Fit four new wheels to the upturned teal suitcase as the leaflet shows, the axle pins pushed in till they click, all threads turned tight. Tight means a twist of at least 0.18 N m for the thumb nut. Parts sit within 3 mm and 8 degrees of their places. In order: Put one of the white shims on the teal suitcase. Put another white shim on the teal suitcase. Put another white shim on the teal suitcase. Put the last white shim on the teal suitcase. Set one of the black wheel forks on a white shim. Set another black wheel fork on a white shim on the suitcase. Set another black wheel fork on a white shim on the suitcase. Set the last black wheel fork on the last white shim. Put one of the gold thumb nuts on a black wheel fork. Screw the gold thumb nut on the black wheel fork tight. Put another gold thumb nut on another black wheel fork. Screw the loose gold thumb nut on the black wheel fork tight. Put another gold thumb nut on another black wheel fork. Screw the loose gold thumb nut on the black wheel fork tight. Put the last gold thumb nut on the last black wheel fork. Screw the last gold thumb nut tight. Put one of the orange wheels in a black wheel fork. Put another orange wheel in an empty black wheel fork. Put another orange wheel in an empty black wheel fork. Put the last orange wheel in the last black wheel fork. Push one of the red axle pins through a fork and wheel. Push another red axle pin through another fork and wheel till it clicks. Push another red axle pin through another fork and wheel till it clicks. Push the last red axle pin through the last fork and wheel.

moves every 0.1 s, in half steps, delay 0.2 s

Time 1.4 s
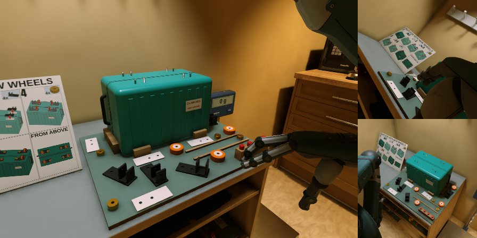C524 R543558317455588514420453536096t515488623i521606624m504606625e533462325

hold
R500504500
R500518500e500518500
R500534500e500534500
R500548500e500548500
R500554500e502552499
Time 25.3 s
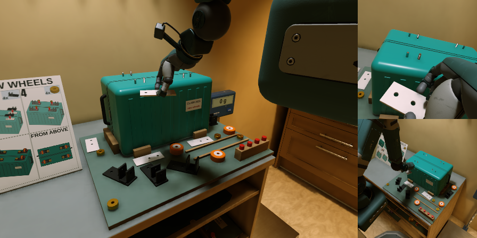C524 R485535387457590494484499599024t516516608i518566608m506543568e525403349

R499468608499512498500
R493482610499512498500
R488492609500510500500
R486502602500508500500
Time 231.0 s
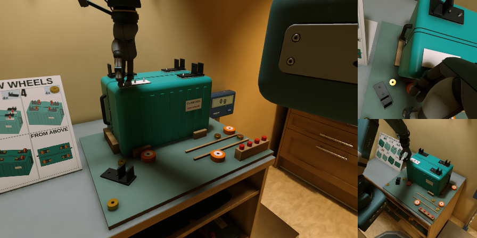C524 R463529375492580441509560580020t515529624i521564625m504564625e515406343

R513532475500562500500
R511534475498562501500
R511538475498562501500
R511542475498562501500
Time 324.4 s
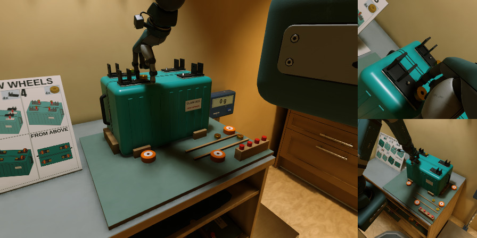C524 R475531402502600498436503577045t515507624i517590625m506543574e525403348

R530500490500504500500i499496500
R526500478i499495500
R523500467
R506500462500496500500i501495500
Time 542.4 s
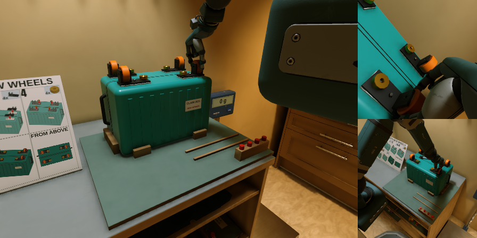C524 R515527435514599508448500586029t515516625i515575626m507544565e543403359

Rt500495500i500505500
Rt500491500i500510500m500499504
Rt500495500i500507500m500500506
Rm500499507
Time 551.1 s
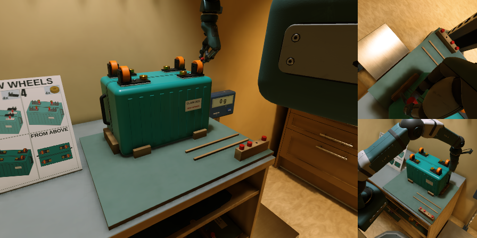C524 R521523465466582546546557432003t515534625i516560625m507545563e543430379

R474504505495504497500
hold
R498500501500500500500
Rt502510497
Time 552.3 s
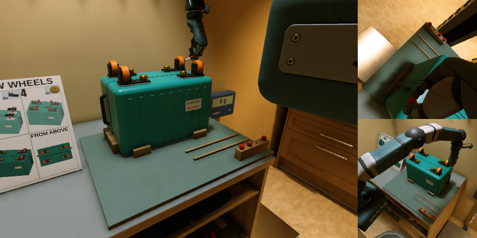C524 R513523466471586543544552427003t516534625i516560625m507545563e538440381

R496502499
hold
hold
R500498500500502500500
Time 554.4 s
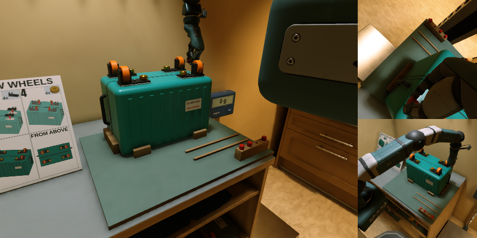C524 R511527467471586543544552426003t517534625i516560625m507545563e537445382

R493500498t501519493i503483494m500500501
R487502494t503531486i505472487m500500502
R484502491t504537480i507465481m500500501
R484500491t504536481
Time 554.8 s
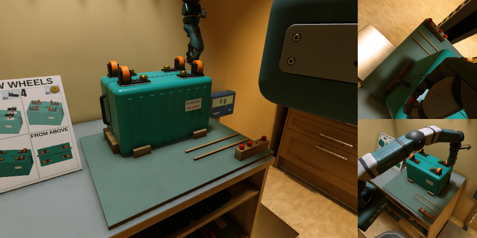C524 R510527466471586543544552426002t517535624i516560625m507545564e536444382

R484500491500500500500m500500499
R484500491
R484500491t503535481
R482500489
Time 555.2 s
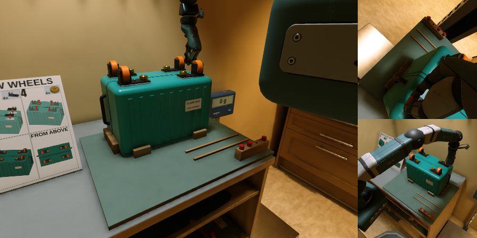C524 R508527465471586543543552426001t517536624i516560625m507545563e535443381

R482500489
R484500489
R487500492500500500500
hold
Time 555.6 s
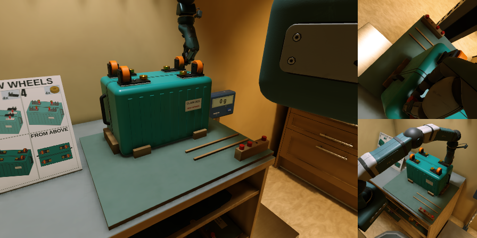C524 R505527464472586543544552426001t518536624i516560625m507545563e534442380

hold
hold
R489500493
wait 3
Rt501535481
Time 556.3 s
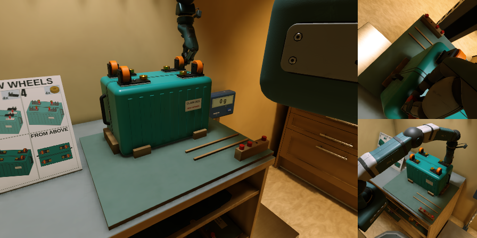C524 R505527463472585543543552426001t518536624i516560625m507545563e534442380

hold
R494500496t500519493i503481493
R500500500t501500500i500499500
R505500503t500498500i500502500
Rt500496500i499504500
R517492501503498501500t499493499i500506499m500500502
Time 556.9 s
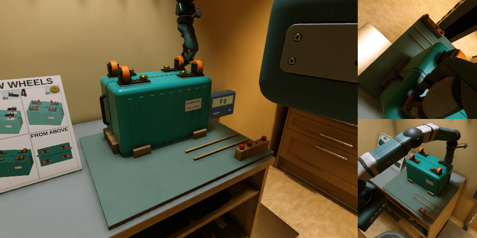C524 R505527463471586543544552427004t518534624i516562626m507545563e534442380

R547476497510494505500t498493500m500499505
R570476483520486508500t498496500i500502500m500499504
R573498459526478508500m499499507
R569524441530474507500t498500500m499500506
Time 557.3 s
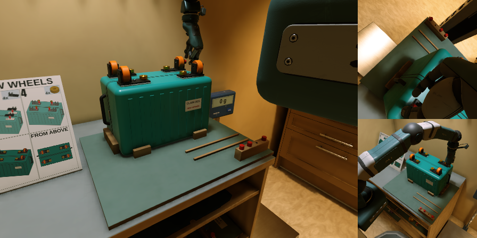C524 R513524463466581548546558433013t517527624i516567625m507544567e539429377

R569540430535470505500m500500502
R572548425539470502500m500500502
R573550423539470497500m500500502
R573552423540472493500
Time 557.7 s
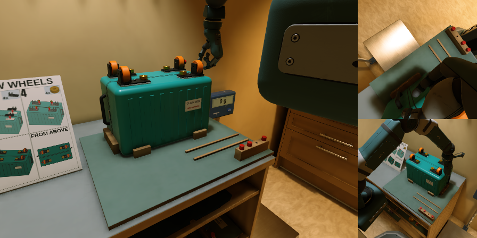C524 R527530450452566558554574461013t515527624i516566625m506543571e548411368

R571554423540472488500
R570554426542476486500
R570554426540478482500
R570554426541480478500
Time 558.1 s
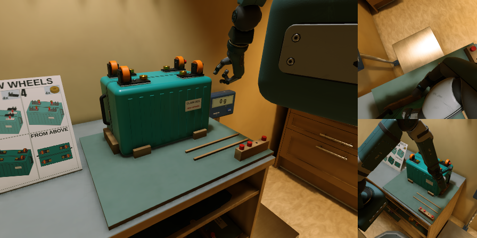C524 R542541434444551565564577495013t515527624i516566625m506543574e554410369

R568554426540482474500
R566554427539486472500
R566554427538490470500
R566556427539494466500
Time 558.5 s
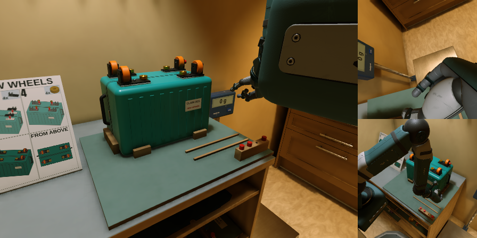C524 R556552419443542570575561524013t515527624i516566625m506543574e562426379

R564556428536496463500
R562556428533500461500
R560558427531504460500
R553560431527506461500
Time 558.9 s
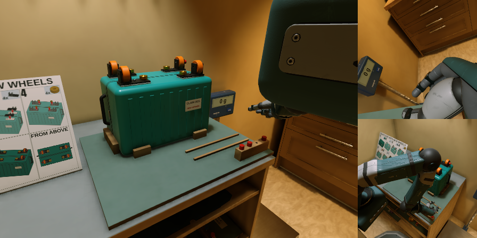C524 R569563404450538578586531539013t515527624i516566625m506543574e575457387

R540560444521506468500
R527552461513506477500
R514530480507504489500
R506510494503502497500
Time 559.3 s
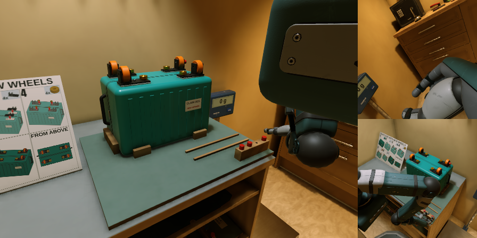C524 R578575393462536585592504539013t515527624i516566625m506543574e585484383

hold
hold
hold
R498506511500498500500
R492514520502496499500
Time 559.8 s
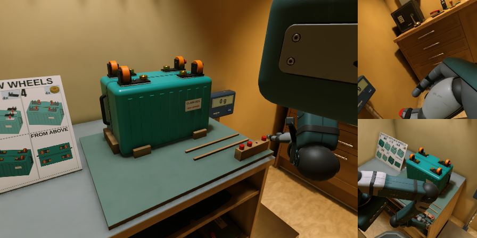C524 R579576392463535586592502538013t515527624i516566625m506543574e586487382

R489518523504494499500
R491518522
R493518522502496499500
R492516520502496499500
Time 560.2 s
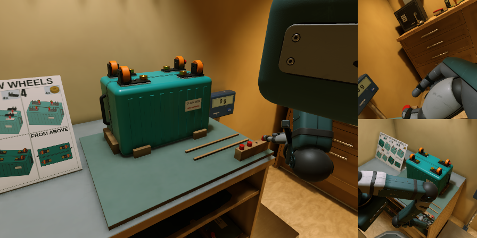C524 R577579396461534586591501541013t515527624i516566625m506543574e583488382

R491514516502496499500
R494510513
hold
hold
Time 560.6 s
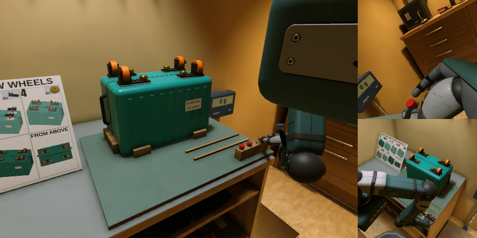C524 R575582400459532585590500544013t515527624i516566625m506543574e581490382

hold
R500500500500500500500t500504500i500495500
hold
Rt500504500i500495500
Rt500503500i500495500
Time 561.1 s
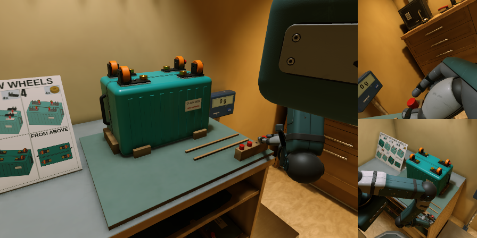C524 R575583400459532585590500544010t515529624i516564626m506543574e581490382

Rt500503500i500495500
Rt500503500i500494500
Ri500496499
Rt500506498i501493497m500500498
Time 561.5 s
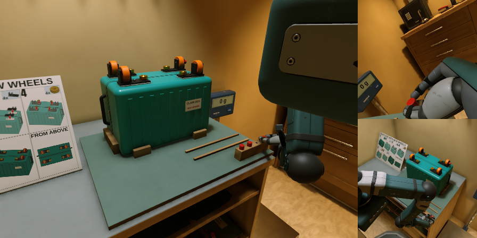C524 R575583400459532585590500544005t515532624i516560626m506543574e581490382

Rt501509497i502491496m500500497
Rm500500497
Rt501511497i502491497m500500497
Rm500500497
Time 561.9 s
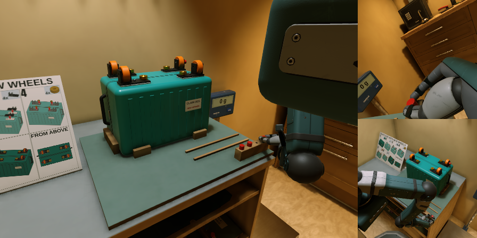C524 R575583400459532585590500544004t515532624i516558625m506544572e581490382

Rm500500497
hold
Rt501509497m500500497
R500492500
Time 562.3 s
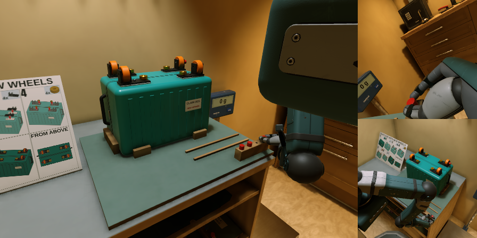C524 R575583400459532585590500544003t515533624i517558625m506544568e581490382

R500480500
R500470500t501509498m500500497
R500466500
R498464501
R497458503t501510497m500501499
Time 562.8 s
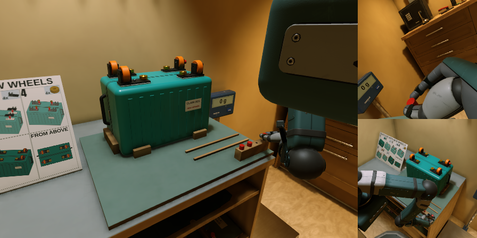C524 R575578400459533585590500544004t515533624i517558625m506544565e581486384

R489448506497496499500
R474436511492490496500
R455430517487484494500
R436426524484476491500
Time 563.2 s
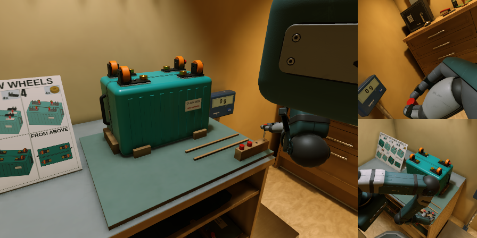C524 R574568400457534584589500545004t515533624i517558625m506545563e579474386

R422430526481472487500
R416436526480468486500
R415444523480468486500
R414450521480468486500
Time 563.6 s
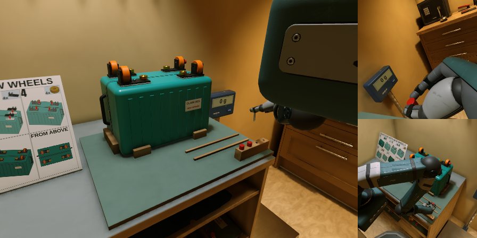C524 R560554405447548570580500560004t515533624i517558625m506545563e566449387

R414452521482468483500
R413454519483468482500
R415458516483468482500
R412458515483468482500
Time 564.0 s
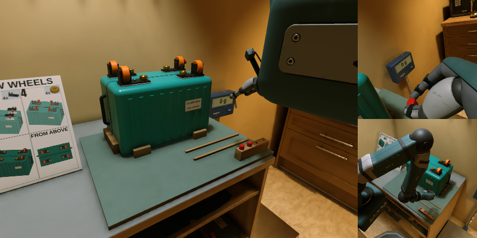C524 R542544408440563550564501577004t515533624i517558625m506545563e553425378

R412460513483468482500
R410462509485468482500t502509497
R410462507485468482500
R410462507487468481500
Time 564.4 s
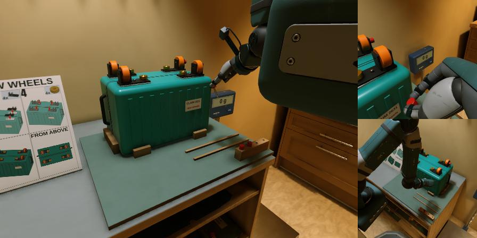C524 R525536410440575528545503589004t515533624i517558625m506545563e545409365

R407464506487468481500
R406468504487468481500
R405468505487466481500
R402470504489466480500
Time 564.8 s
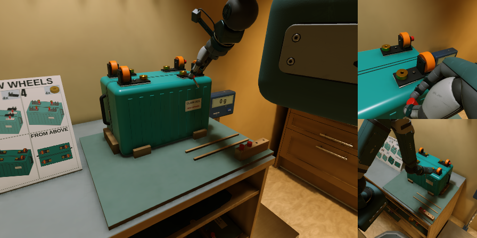C524 R506529411447585507524507597004t516533624i517558625m506545563e540400354

R399472502490466482500
R398474503490468482500
R396474504490468482500
R393476502490468482500
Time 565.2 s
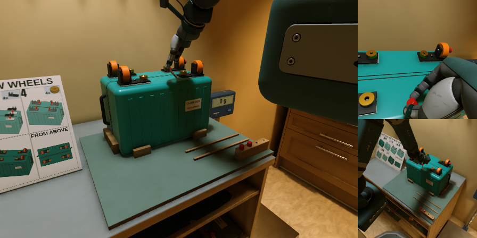C524 R486523411460591489501513599004t516533624i517558625m506545563e534398348

R389480502489466480500
R385482503491466480500
R384488506492466482500
R382492506492468484500
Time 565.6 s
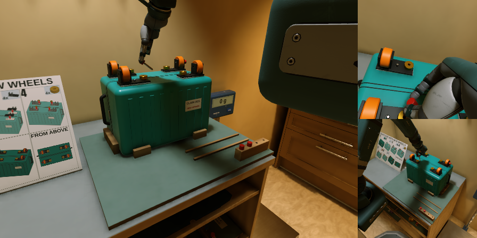C524 R465518411478594474479521595004t516533624i517558625m506545563e524404349

R381496511492470484500
R382502514492470484500
R396508523493474485500
R416512533494480489500
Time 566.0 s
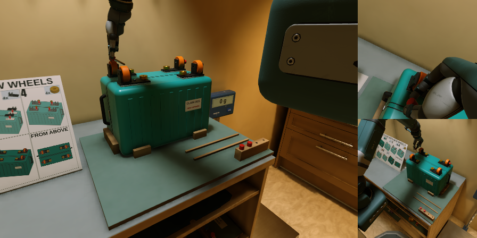C524 R441517412498594465461531587004t516533624i517558625m506545563e510420353

R444514536497486492500
R477516533499492496500
R500512525499498498500
R504506513
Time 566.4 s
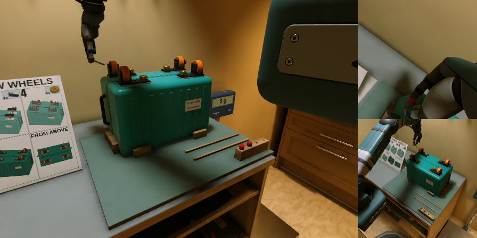C524 R426520418511592462453538579004t516533624i517558625m506545563e502444359

hold
hold
hold
R501498502
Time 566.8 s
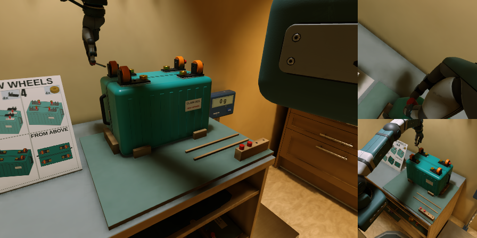C524 R427522420512592462453539579004t516533624i517558625m506545563e502447360

hold
R504500501
R510502499500498500500
R510502499
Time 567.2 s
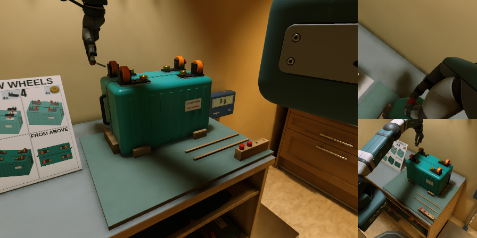C524 R427522421512592462453539579004t516533624i517558625m506545563e502446360

R509504501
R508504504
R508504504500500500500
R507502502
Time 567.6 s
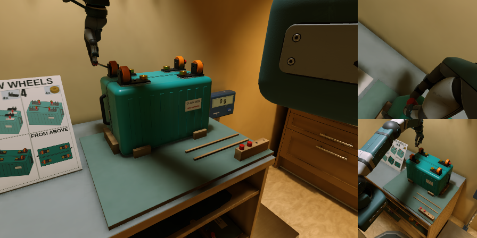C524 R429523421512592463453539579004t516533624i517558625m506545563e503444360

hold
hold
hold
R499504498
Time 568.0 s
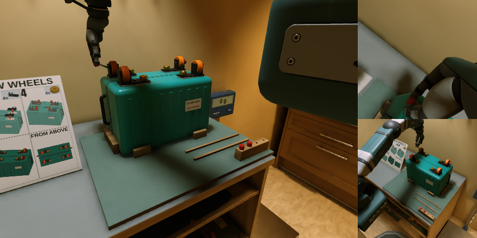C524 R430523421512592463453539579004t516533624i517558625m506545563e503443360

R499506498
R501508496
R501508497
R503508497
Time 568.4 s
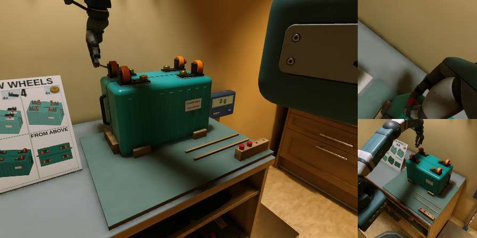C524 R430524421512592462453539579004t516533624i517558625m506545563e503444360

R504510499
R506508500
R509508501
hold
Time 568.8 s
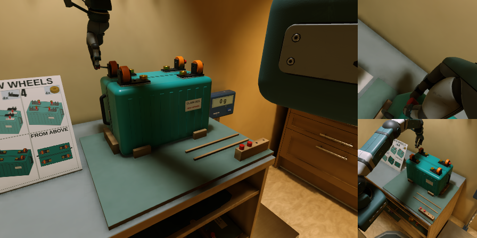C524 R431526420512592462453539579004t516533624i517558625m506545563e503443360

hold
R500500500
hold
Rt502513496i501487496
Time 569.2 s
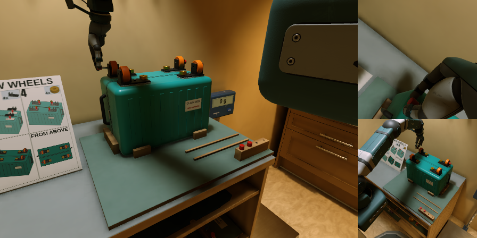C524 R431526420512592463453539579004t516533624i517558625m506545563e503442360

R505502503t503525491i503477490m500500501
R511502507t505536483i507466481
R513500508502498499500t505536482i507465480
R515500508i506464479m500500499
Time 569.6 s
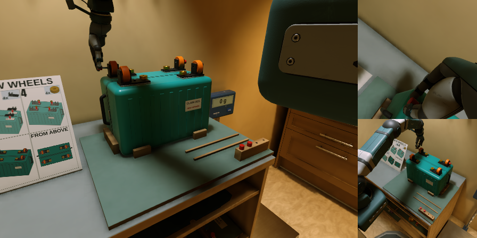C524 R432527421512592463453539579002t517534624i518558626m506545564e504442360

R515500508i507465480
R516498509t503535482
R516498511
R516498511
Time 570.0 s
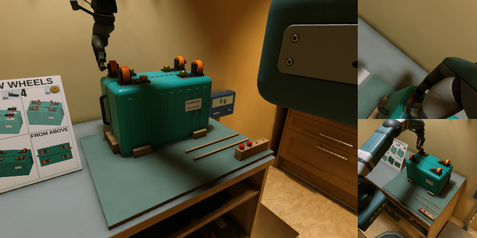C524 R435527422513592464452538579002t517535624i516558625m506545563e505440361

R516500511
R516498509
R513498508
hold
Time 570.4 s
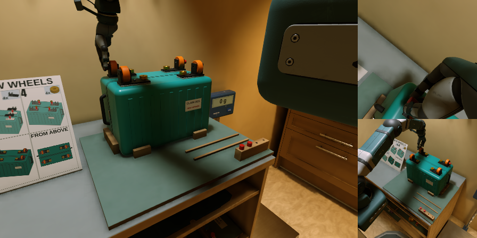C524 R437527423513592464452538579002t518535624i516558625m506545563e506439361

R511498509
R511498509
hold
hold
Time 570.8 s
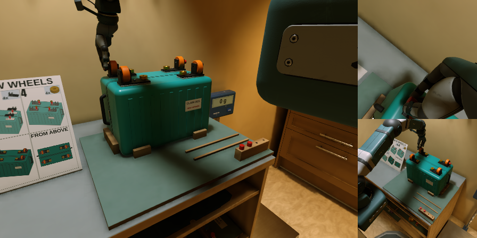C524 R437527423513592464452538579002t518535624i516558625m506545563e506439361

R514498510
hold
hold
Rt499535482i507464479
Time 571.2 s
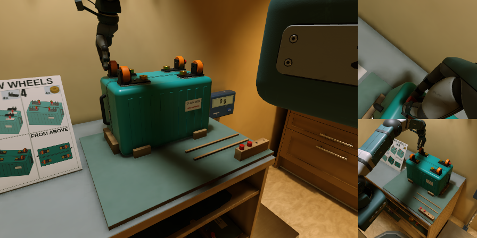C524 R437527424513592464452538579002t520535624i517558625m506545563e506439362

hold
hold
hold
hold
